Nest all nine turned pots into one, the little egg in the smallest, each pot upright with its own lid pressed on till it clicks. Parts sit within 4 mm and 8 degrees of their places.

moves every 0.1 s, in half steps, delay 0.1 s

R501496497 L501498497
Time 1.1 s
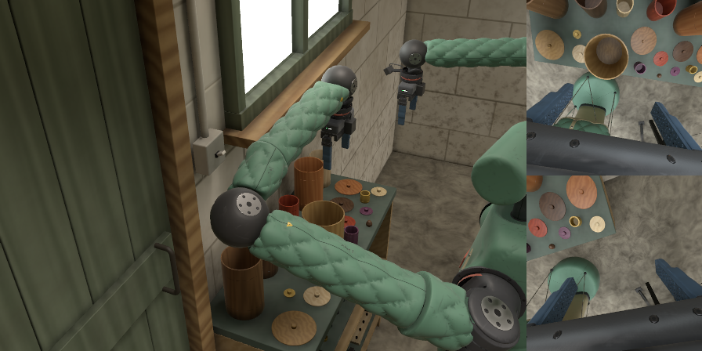C534 R613732680500600500550500587110e737678657 L543710583500600500550500587110e484674473

R501498497 L501496497
L501494497
Re493498509 L502492496e500498507
L502488496e498494508
L501484497e498492508
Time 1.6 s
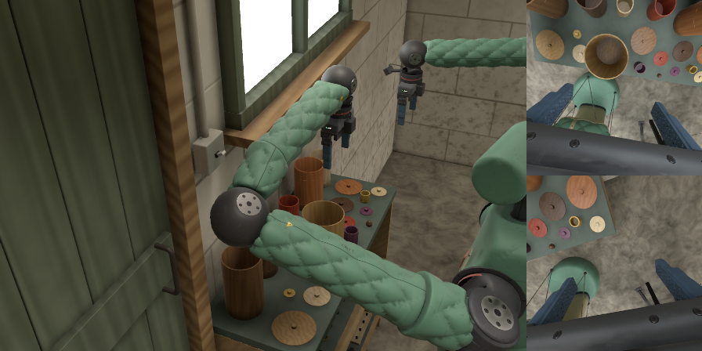C534 R613732680500600500550500587110e737678657 L543709583500600500550500587110e484674473

Re493494511 L501482497e498490508
Re493494511 L501480497e500486507
Re493490511 L501476497e498484508
Re493488511 L501474497e498482508
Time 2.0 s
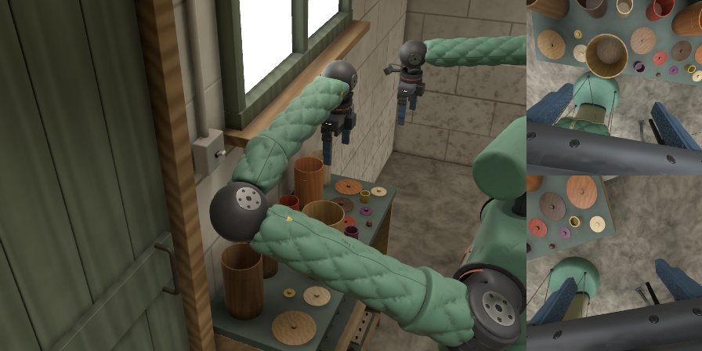C534 R613732680500600500550500587110e737675658 L543706583500600500550500587110e484670473

Re492486514 L501472497e498478508
Re492484514 L501470495e498476508
R501498497e492482514 L501466495e498474508
Re492482514 L501464497e498472508
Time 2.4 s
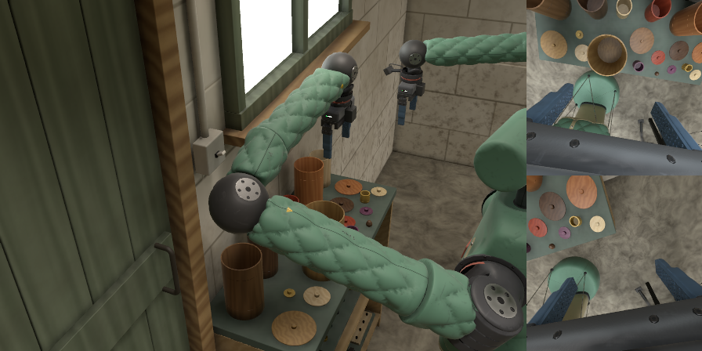C534 R613732680500600500550500587110e737671659 L543700583500600500550500587110e484665473

Re492482514 L501462497e499470510
Re490478515 L501460497e499466510
Re490476515 L501458497e498464508
Re491476517 L501456497e498462508
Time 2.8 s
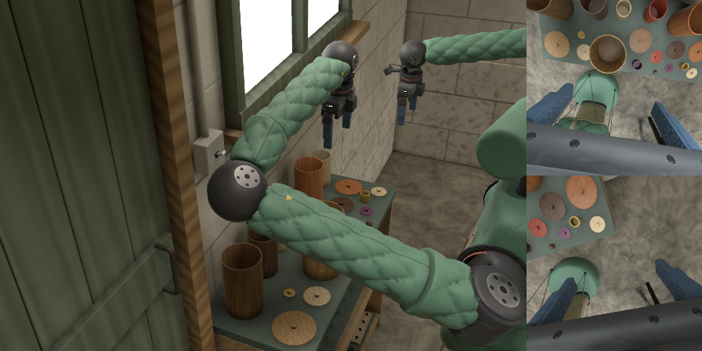C534 R613732680500600500550500587110e737666660 L543693583500600500550500587110e484658473

Re490478518 L502454496e498462508
Re490476518 L502452496e499460510
Re489474516 L501452497e499460510
Re489476516 L501450497e501460509
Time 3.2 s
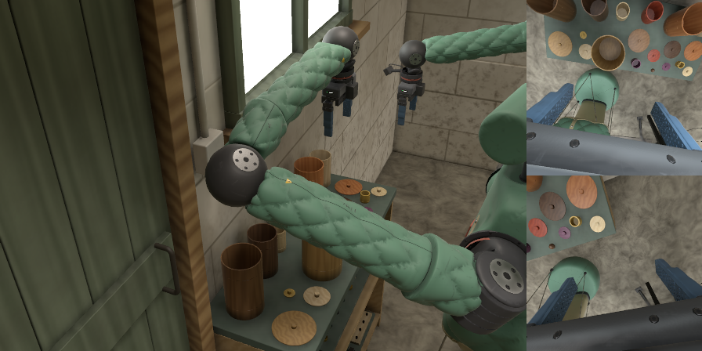C534 R613732680500600500550500587110e737659661 L543684583500600500550500587110e484648473

Re490480518 L500450496e501462509
Re490482518 L501450495e501462509
Re490482518 L501452497e499462510
Re488482519 L501454497e499462510
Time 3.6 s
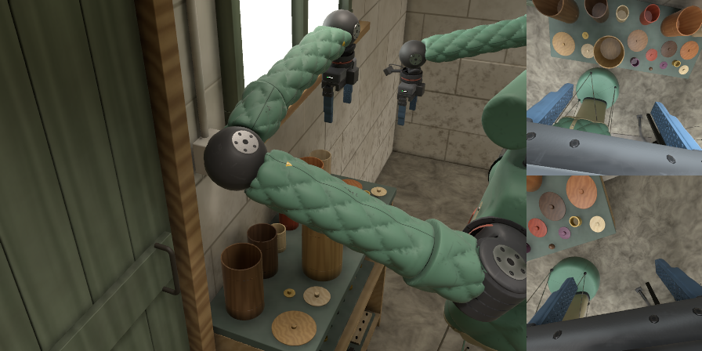C534 R613732680500600500550500587110e736653663 L543674583500600500550500587110e484639473

Re488480519 L501456497e499464510
Re488482519 L502456496e499464510
Re488484519 L502456496e499464510
Re488486519 L502456496e499464510
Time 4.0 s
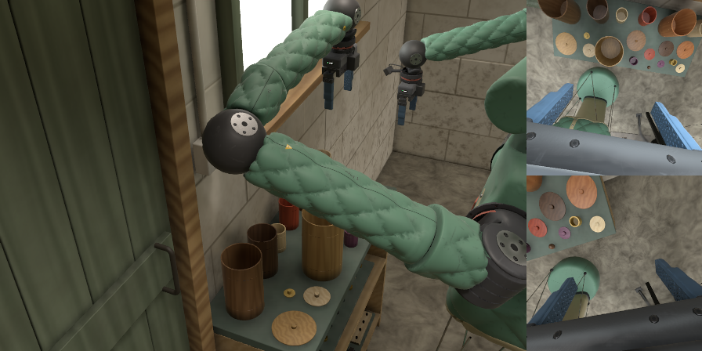C534 R613732680500600500550500587110e735646665 L543665583500600500550500587110e484630473

Re488488519 L501458497e499466510
Re488488519 L500460496e499466510
Re488488519 L500458496e499466510
Re488490519 L502458496e499466510
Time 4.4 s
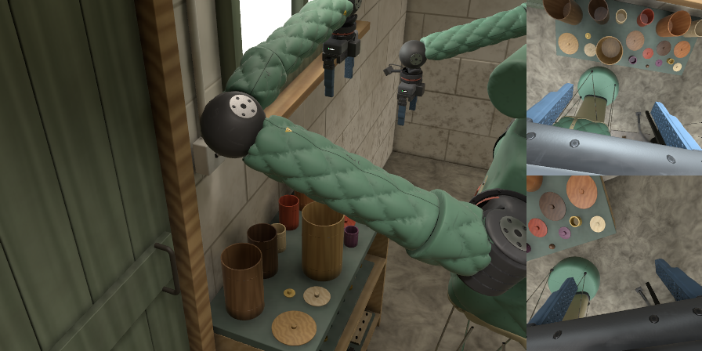C534 R613732680500600500550500587110e733641667 L543656583500600500550500587110e484622473

Re488492519 L502460496e497468511
Re488492519 L502460496e497466511
Re488492519 L501458497e499464510
Re488494519 L500458496e499464510
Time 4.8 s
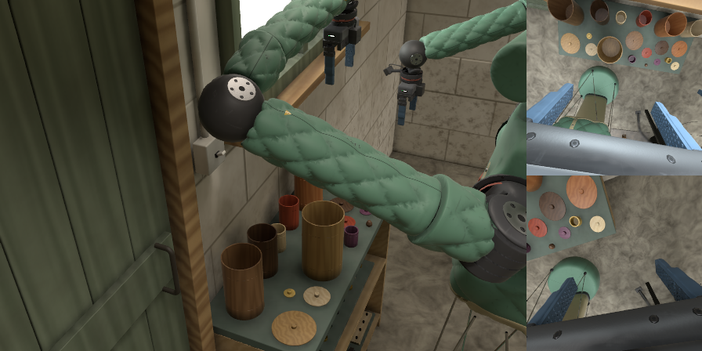C534 R613732680500600500550500587110e732636669 L543648583500600500550500587110e484614473

Re488496519 L500460496e497466511
Re488496519 L501462495e497466511
R502496496e490498518 L502466496e497468511
Re491502517 L501470497e497474511
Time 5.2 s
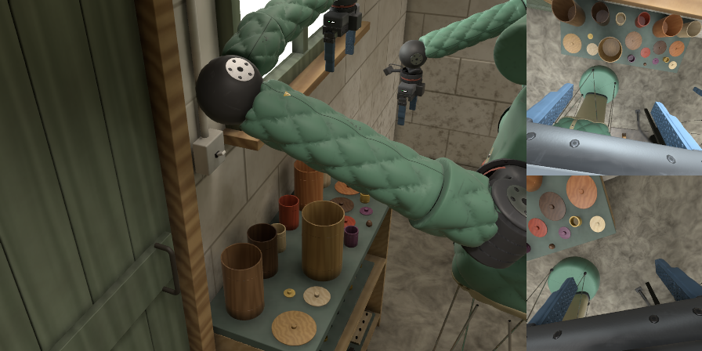C534 R613732680500600500550500587110e730631671 L543640583500600500550500587110e484605473

Re492504514 L501470497e497478511
Re492508514 L501472495e499480510
Re493510511 L501474495e499484510
R501494497e493510511 L502476496e500486512
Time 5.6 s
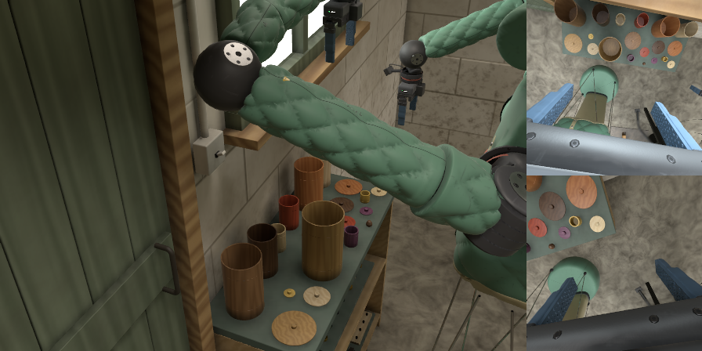C534 R613732679500600500550500587110e729628673 L543635583500600500550500587110e484599473

Re493512511 L502480496e500490512
Re494512510 L501484497e500492512
L500488496e499496510
L500490496e497500511
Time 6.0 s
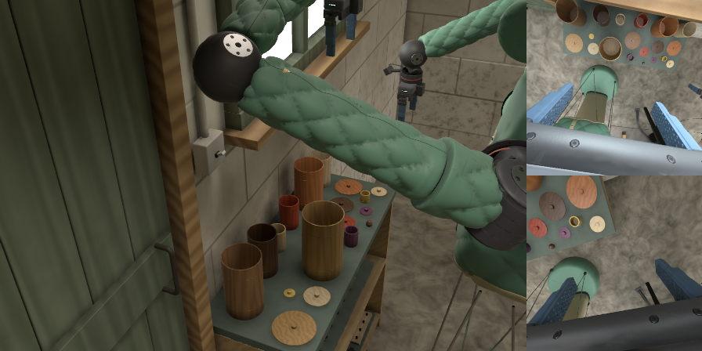C534 R613732680500600500550500587110e729626674 L543631583500600500550500587110e484596473

Le498502513
L502496496
hold
hold
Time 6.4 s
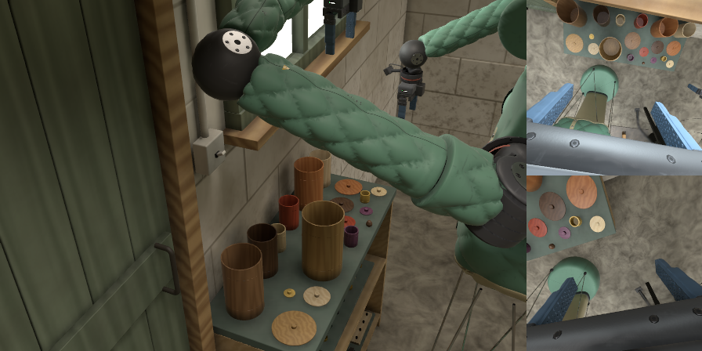C534 R613732680500600500550500587110e729626674 L543630583500600500550500587110e484595473

R500496496500500500460 L499496494
R496506489500500500460 L492496484500498500500
R489520478502500499460 L483496468500496500500
R478538464502500499460 L470496446500492500500
